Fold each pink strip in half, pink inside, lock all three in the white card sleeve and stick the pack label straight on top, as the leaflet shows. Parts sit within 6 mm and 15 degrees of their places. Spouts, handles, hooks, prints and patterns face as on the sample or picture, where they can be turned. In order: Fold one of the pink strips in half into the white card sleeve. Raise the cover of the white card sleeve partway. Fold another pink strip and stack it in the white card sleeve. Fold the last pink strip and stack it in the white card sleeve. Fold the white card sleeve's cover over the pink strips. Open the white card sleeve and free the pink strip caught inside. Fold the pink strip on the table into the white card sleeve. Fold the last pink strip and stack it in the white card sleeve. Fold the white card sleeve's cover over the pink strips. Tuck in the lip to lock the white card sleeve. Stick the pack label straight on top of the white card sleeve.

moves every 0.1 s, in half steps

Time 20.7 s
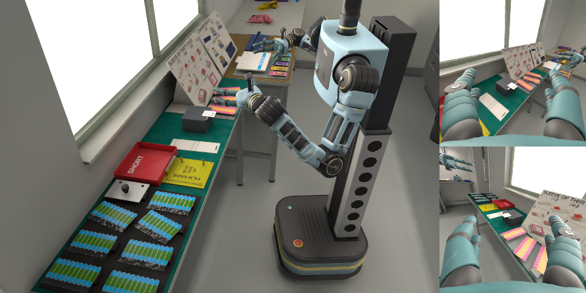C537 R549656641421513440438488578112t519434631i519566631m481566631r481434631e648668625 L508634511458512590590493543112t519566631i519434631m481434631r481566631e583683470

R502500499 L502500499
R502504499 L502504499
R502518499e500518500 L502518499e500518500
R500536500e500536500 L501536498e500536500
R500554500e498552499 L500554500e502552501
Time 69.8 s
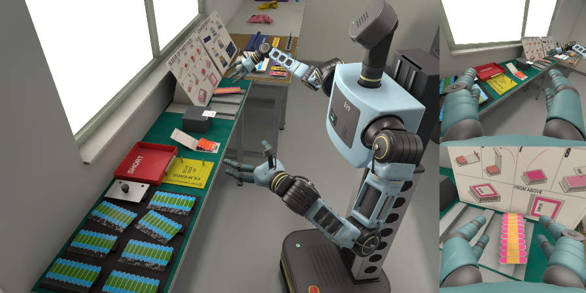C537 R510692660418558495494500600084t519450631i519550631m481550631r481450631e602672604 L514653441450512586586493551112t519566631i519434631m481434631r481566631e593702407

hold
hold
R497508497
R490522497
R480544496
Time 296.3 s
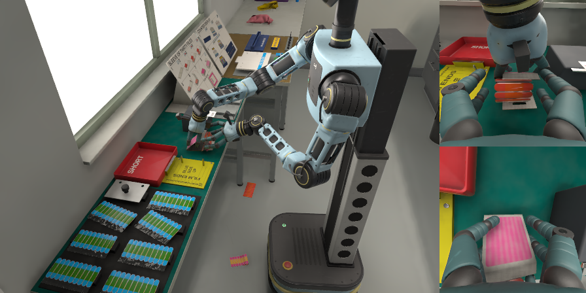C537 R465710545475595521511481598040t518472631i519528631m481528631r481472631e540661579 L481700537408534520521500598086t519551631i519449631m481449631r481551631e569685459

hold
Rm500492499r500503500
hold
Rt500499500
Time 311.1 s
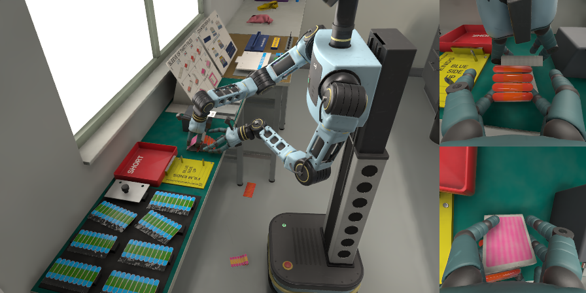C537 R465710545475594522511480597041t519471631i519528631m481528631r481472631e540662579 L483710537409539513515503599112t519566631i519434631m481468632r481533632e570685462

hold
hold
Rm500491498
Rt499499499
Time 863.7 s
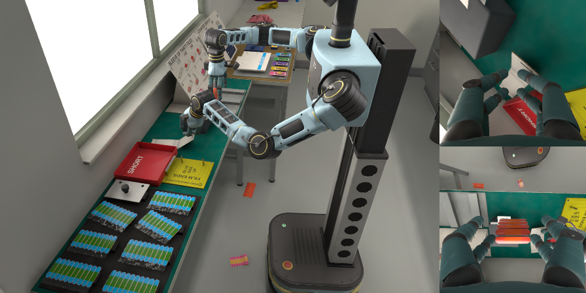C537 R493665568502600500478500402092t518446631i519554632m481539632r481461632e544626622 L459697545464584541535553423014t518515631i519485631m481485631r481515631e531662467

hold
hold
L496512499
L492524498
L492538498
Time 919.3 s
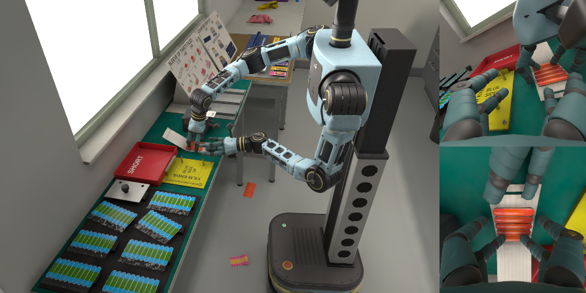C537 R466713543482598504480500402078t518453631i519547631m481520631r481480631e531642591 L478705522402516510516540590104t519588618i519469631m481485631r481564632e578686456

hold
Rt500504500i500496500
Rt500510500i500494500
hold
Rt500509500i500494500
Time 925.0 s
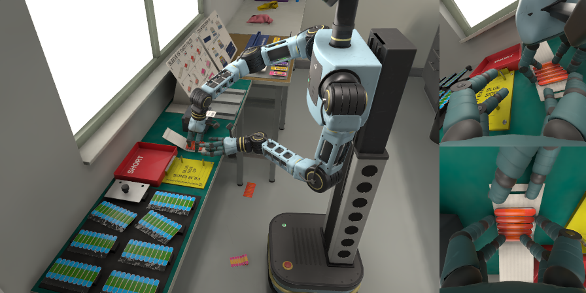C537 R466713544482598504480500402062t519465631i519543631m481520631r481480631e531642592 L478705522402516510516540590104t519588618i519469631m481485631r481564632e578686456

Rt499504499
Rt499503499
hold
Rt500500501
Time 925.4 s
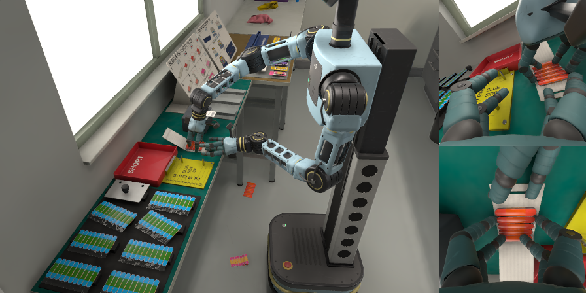C537 R466713544482598504480500402060t518468630i519543631m481520631r481480631e531642592 L478705522402516510516540590104t519588618i519469631m481485631r481564632e578686456

Rt501499501i500498500
R502500499i500497500
R505498497499500498500t502498501
R509498499
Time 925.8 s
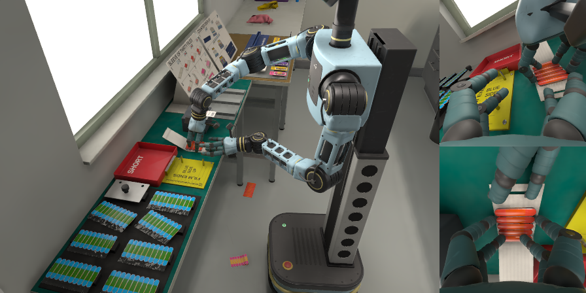C537 R466713544482598504480500402061t519466631i519543631m481520631r481480631e531642592 L478705522402516510516540590104t519588618i519469631m481485631r481564632e578686456

R511498497t501498500
R513498498
R513500498501500498500t499501499i500500501
R513500498i500501500
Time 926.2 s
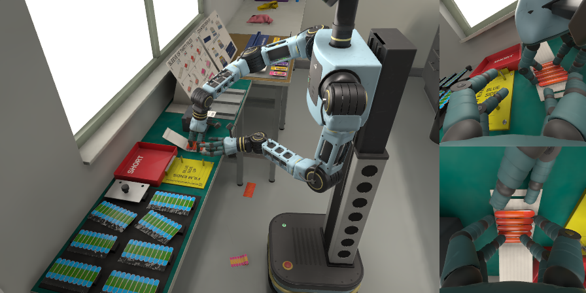C537 R468713543483599503480500402061t519464631i519541631m481520631r481480631e532643593 L478705522402516510516540590104t519588618i519469631m481485631r481564632e578686456

hold
Ri500502499
Ri500501500
hold
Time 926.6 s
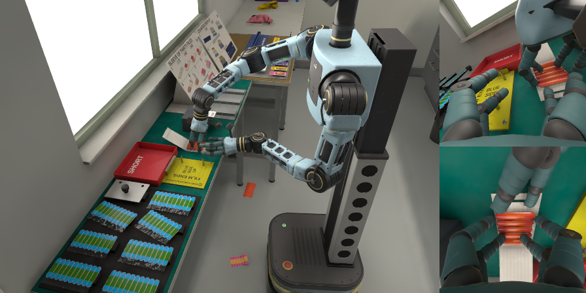C537 R469713543484599504480500402062t519465631i519543631m481520631r481480631e532643593 L478705522402516510516540590104t519588618i519469631m481485631r481564632e578686456

hold
hold
R501498498499500502500
R501498498501500504500
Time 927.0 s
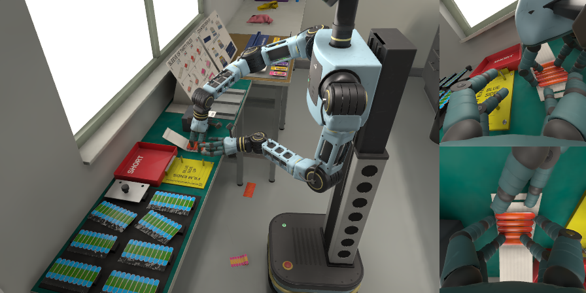C537 R469713543484599504480500402062t519465631i519543631m481520631r481480631e532643593 L478705522402516510516540590104t519588618i519469631m481485631r481564632e578686456

hold
hold
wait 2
Rt500502500i500497500
hold
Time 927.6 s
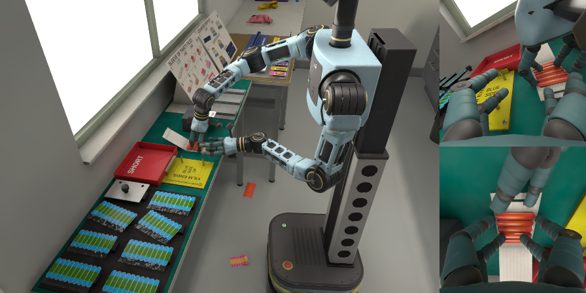C537 R469713543482598504480500402061t519466631i519543631m481520631r481480631e532643594 L478705522402516510516540590104t519588618i519469631m481485631r481564632e578686456

Ri500497500
Ri500497500
Rt500502500i500495500
Rt500503500
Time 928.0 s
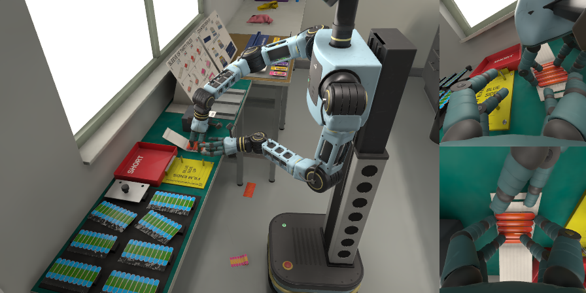C537 R469713543482598504480500402059t519467631i519542631m481520631r481480631e532643594 L478705522402516510516540590104t519588618i519469631m481485631r481564632e578686456

Ri500494500
Rt500503500
hold
hold
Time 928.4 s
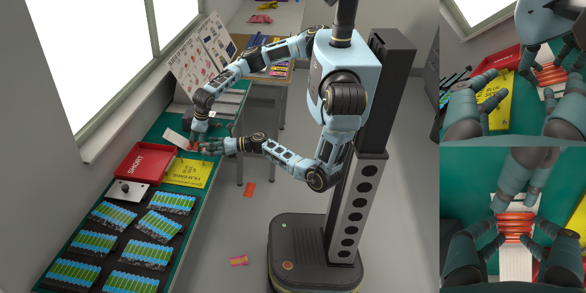C537 R469713543482598504480500402056t519468631i519540631m481520631r481480631e532643594 L478705522402516510516540590104t519588618i519469631m481485631r481564632e578686456

hold
R504502499
R507500498
R509500499
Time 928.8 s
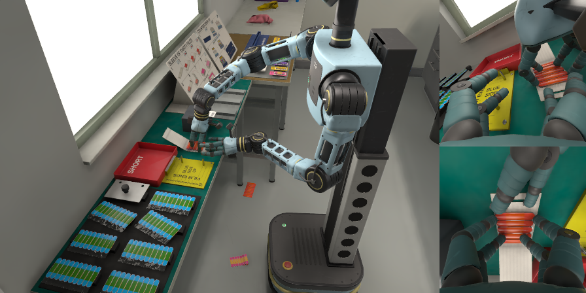C537 R469713543482598504480500402056t519468631i519540631m481520631r481480631e532643594 L478705522402516510516540590104t519588618i519469631m481485631r481564632e578686456

R509500499
R509500499499500502500
R509500499
hold
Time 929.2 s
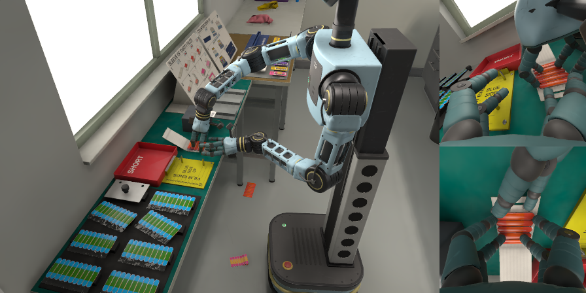C537 R470713543482598504480500402055t519468631i519539631m481520631r481480631e532643595 L478705522402516510516540590104t519588618i519469631m481485631r481564632e578686456

hold
hold
Rt500492500i500506500
Rt500490501
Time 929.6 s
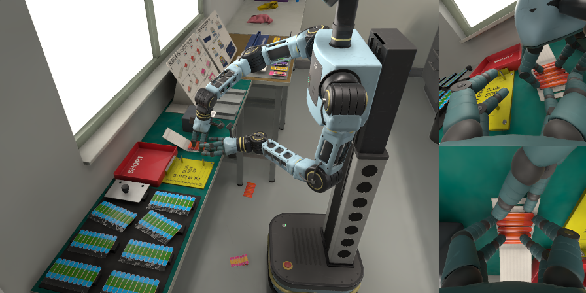C537 R471713543481598504480500402056t519468631i519539631m481520631r481480631e533643595 L478705522402516510516540590104t519588618i519469631m481485631r481564632e578686456

Rt500490500
Rt500490500i500506500
Rt500494499i500505500
Rt500497500
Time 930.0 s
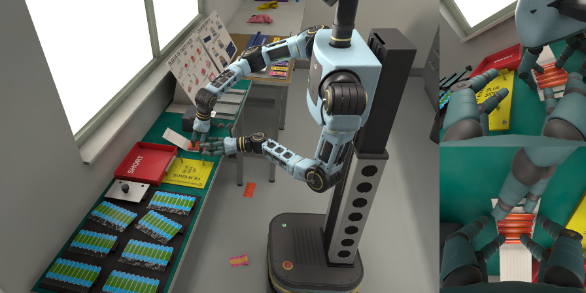C537 R471713543481598504480500402077t519454631i519547631m481520631r481480631e533643595 L478705522402516510516540590104t519588618i519469631m481485631r481564632e578686456

Rt500501500
hold
hold
hold
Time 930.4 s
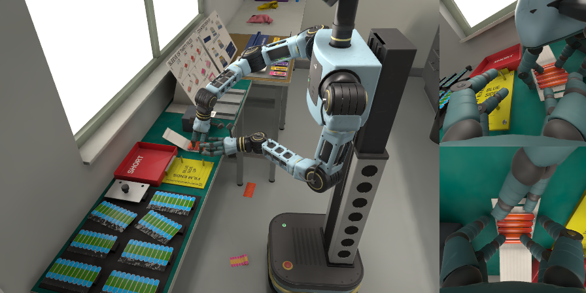C537 R471713543481598504480500402076t519456631i519548631m481520631r481480631e533643595 L478705522402516510516540590104t519588618i519469631m481485631r481564632e578686456

R500488500501500498500
R500474500499500496500
R496458499500500494500
R494448498499500491500
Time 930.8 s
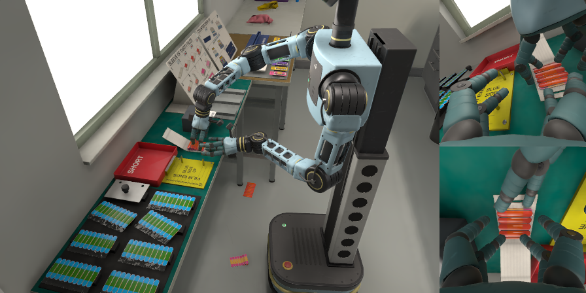C537 R470709543484599503480500402076t519456631i519548631m481520631r481480631e532642595 L478705522402516510516540590104t519588618i519469631m481485631r481564632e578686456

R490432499498500487500
R485416500497500482500
R482408499496500480500
R482410499496500480500e478452470
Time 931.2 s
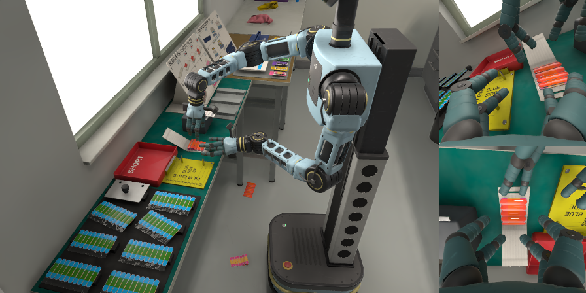C537 R468697543492600502480500402076t519456631i519548631m481520631r481480631e529636593 L478705522402516510516540590104t519588618i519469631m481485631r481564632e578686456

R485428500496500484500
R490446499497498489500
hold
R498484499
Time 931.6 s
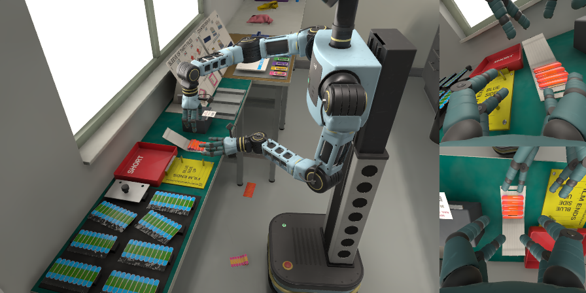C537 R466687543500600500480500402076t519456631i519548631m481520631r481480631e527631589 L478705522402516510516540590104t519588618i519469631m481485631r481564632e578687456

R501494498
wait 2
L501498498
L501496498
L505490497
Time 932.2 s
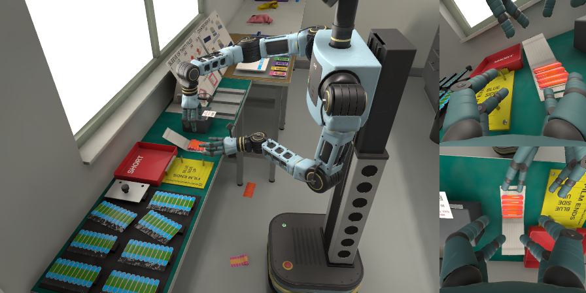C537 R466686543500600500481500402076t519456631i519548631m481520631r481480631e527631589 L478705522402516510516540590104t519588618i519469631m481485631r481565632e578687456

L509486497e498498493
L518482497
L525476495
L539464489
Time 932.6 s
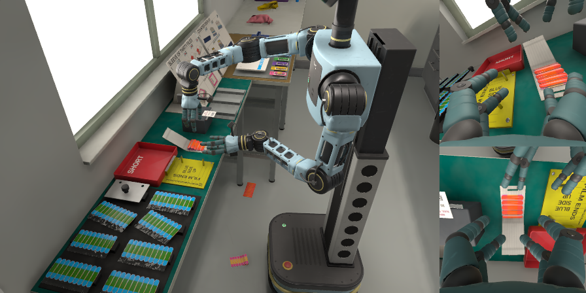C537 R466686543500600500481500402076t519456631i519548631m481520631r481480631e527630589 L480702522402516510516541590104t519588618i519469631m481485631r481565632e579687454

L553450483
L563438477
L566434474
L555442477
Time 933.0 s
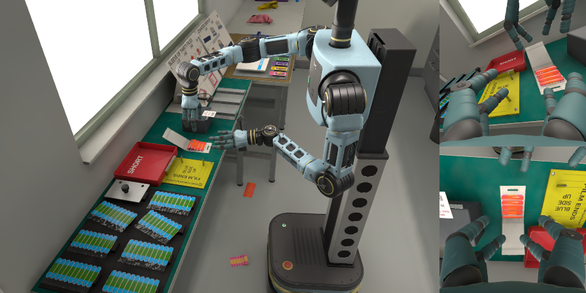C537 R466687543500600500481500402076t519456631i519548631m481520631r481480631e527630589 L488695519402517510516541590104t519588618i519469631m481485631r481565632e586686450

L541458483
L524476491
hold
hold
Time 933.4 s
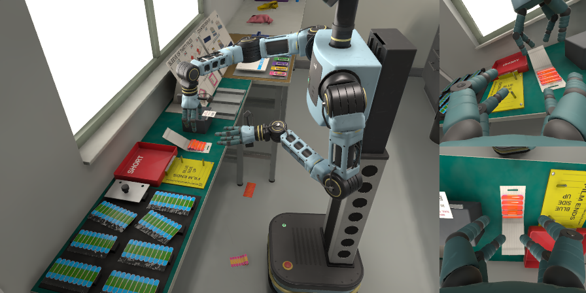C537 R466687543500600500481500402076t519456631i519548631m481520631r481480631e527630589 L494688516402516510516541590104t519588618i519469631m481485631r481565632e590686447

hold
Rt500501500i500495500m500520500r500480500 L503496482502500501500t500484509i500503500m500487500r500496499
Rt500494500i500502500m500530500r500470500 L503494461505500497500t500466513r500490499
L503492428508500494500r500490499e511486436
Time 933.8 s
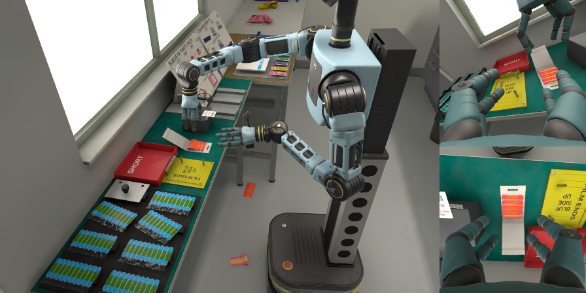C537 R466687543500600500481500402077t519454631i519547631m481538632r481462632e527630589 L495687513402517511517539591081t519567629i519471631m481476631r481559632e591685445

L503490401511500491500t500478505r500491499e516476413
L503486380514500488500t500486501r500490499e518462393
L502486369516500488500t500488500r500490500e521448383
L503484365516500488500t500489500r500489500e521432377
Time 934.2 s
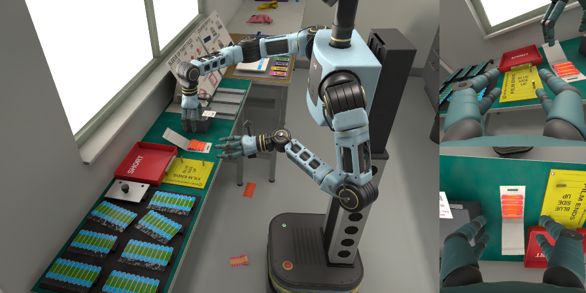C537 R466686543500600500481500402084t519450631i519550631m481549631r481450631e527630589 L495686496403522513519532593062t519549631i519471631m481472631r481549631e594679428

L503484365516500488500t500489500r500488500e517418376
L504482371514500488500t500489500r500489500e515406383
L504484384514500488500t500489500r500489500e522406406
L502486411511498491500t500489500r500489500e530430442
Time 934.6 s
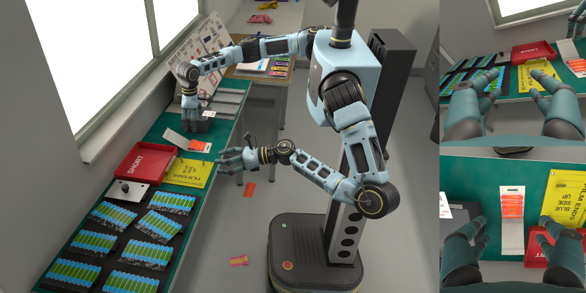C537 R466686542500600500481500402084t519450631i519550631m481550631r481450631e527630589 L495684474405528516522521595048t519536631i519471631m481472631r481537631e597664408

L502490438508498494500t500498499i500505499m500505499r500496499e535458475
L502494465t500496500i500501500m500499500r500496500e526482496
Lt500497499i500504499m500503499r500496499
Lt500493499i500507498m500507498r500491498
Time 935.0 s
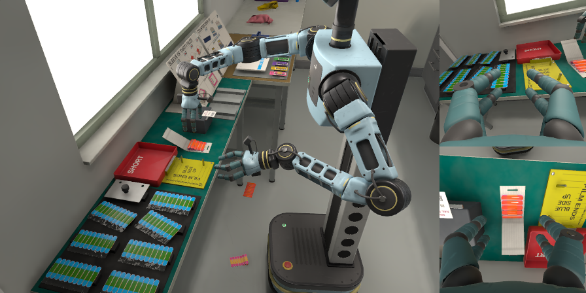C537 R466686543500600500481500402084t519450631i519550631m481550631r481450631e527630589 L495683466406530517522517596039t519529631i519474631m481474631r481530631e602659404

Lt500499500i500501500m500501500r500497500
Lt500500501i500497501m500497501
Li500495501r500502501
hold
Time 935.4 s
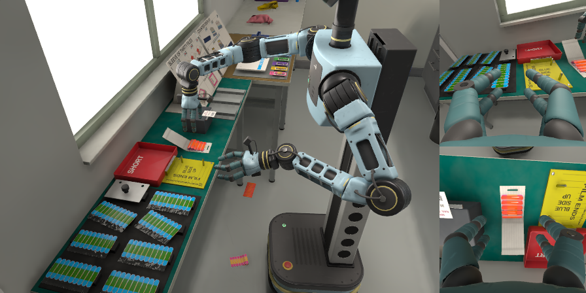C537 R466687542500600500481500402084t519450631i519550631m481550631r481450631e527630589 L495683466406530516522517596039t519528631i519473631m481473631r481528631e602659405

Lm500498500
R503498505
hold
hold
hold
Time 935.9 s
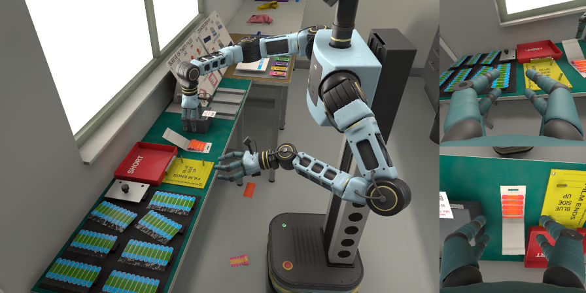C537 R466686543500600500480500402084t519450631i519550631m481550631r481450631e527630589 L495683466406530516522517596040t519528631i519472631m481472631r481528631e602659405

hold
B497503503
B490511511
B479522523
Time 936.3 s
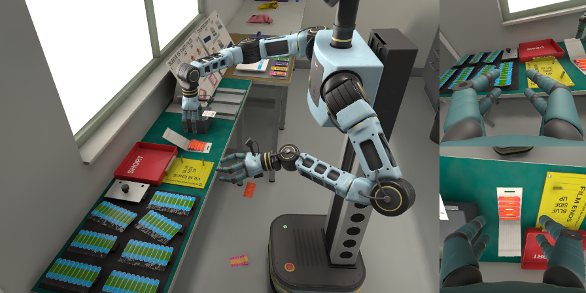C537 R467687538500600499483499402084t519450631i519550631m481550631r481450631e528630587 L498683461406531514520518596040t519528631i519472631m481472631r481528631e605659403

R507496492502500501500 B469532533
R510494488 B462538539
B461540541
B464537539
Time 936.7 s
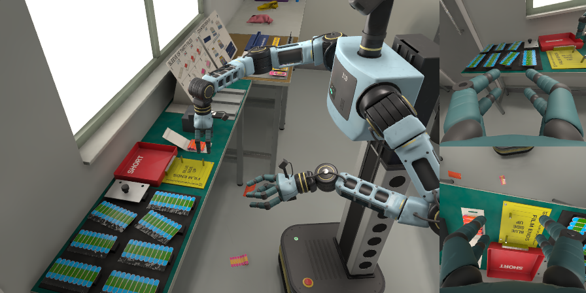C537 R481686503500600501494501400084t519450631i519550631m481550631r481450631e534630561 L521683430405530503508517598040t519528631i519472631m481472631r481528631e632659387

B470531532
B480521522
B491509510
hold
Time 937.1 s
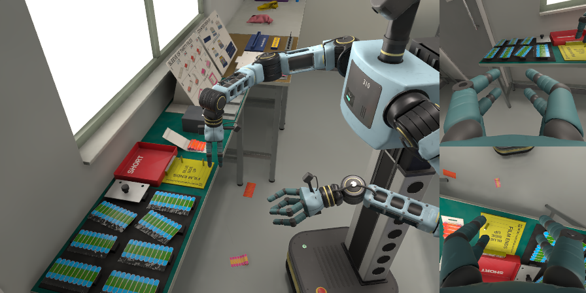C537 R489686488500600501500501400084t519450631i519550631m481550631r481450631e539630546 L532683417405530498503517598040t519528631i519472631m481472631r481528631e648659379

hold
hold
hold
hold
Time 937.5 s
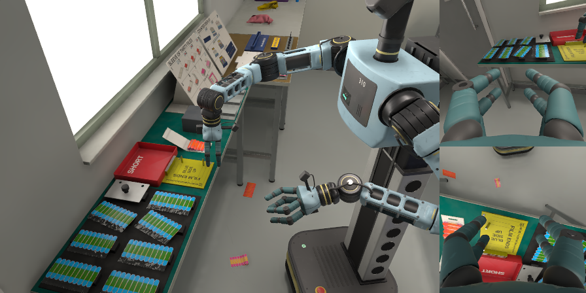C537 R488687489500600500500500400084t519450631i519550631m481550631r481450631e539630546 L531683419405530498503517598040t519528631i519472631m481472631r481528631e648659379

hold
hold
hold
R501500502
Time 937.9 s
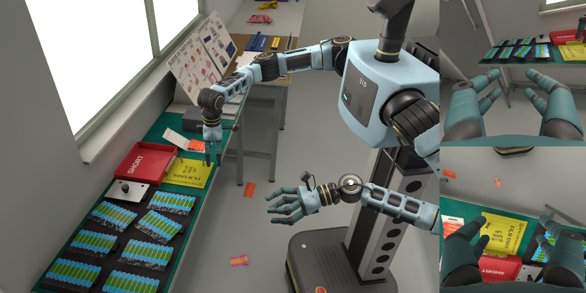C537 R488687489500600500500500400084t519450631i519550631m481550631r481450631e539630546 L531683418405530498503517598040t519528631i519472631m481472631r481528631e648659379

R509506499498504499500
R517520491496510499500
R529538482492518498500e509538505
R542556473488528498500e515562507
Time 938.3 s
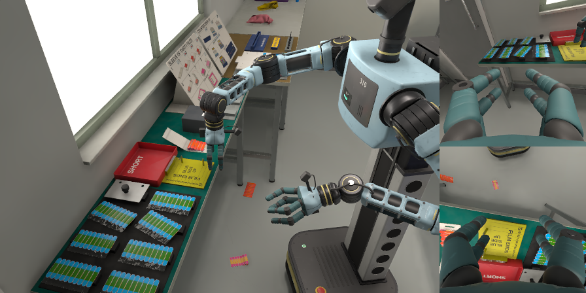C537 R491691487501600498493498400084t519450631i519550631m481550631r481450631e540633546 L531683418405530498503517598040t519528631i519472631m481472631r481528631e648659379

R554568466484540497500e525578514
R566576462480552496500e535592517
R573580459475564494500e548604521
R576578463471576493500e563614527
